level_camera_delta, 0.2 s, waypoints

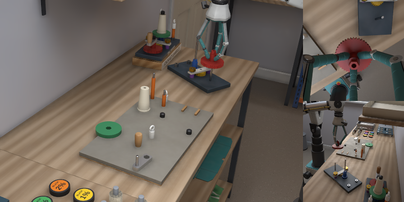R 258 569 1428, 1 100 5, 100 -2 3, 18, tips 0 -15 198, 13 7 199, -14 8 199. Base. Camera 746, 3 47 88, 100 -6 0

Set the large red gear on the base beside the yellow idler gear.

R528510567498495501485t500511497i485493494m515492494 B500500500
